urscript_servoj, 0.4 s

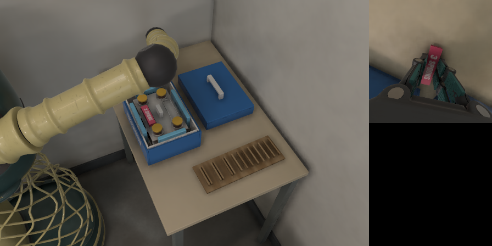R joints 108 12 53 92 -71 -58 -31, 749 71 29, 0 -1 -100, 99 17 0, 24. Torso joints 597. Base. Camera 278 -939 1161, 31 52 -79, 86 -51 0
servoj([1.8870, 0.2091, 0.9292, 1.6113, -1.2387, -1.0174, -0.5362])
rq_move(201)
set_torso([0.597])
set_base([0.000, 0.000, 0.0000])

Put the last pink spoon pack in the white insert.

servoj([1.8987, 0.2198, 0.9471, 1.6185, -1.2343, -1.0387, -0.5376])
rq_move(255)
set_base([0.000, 0.000, 0.0002])
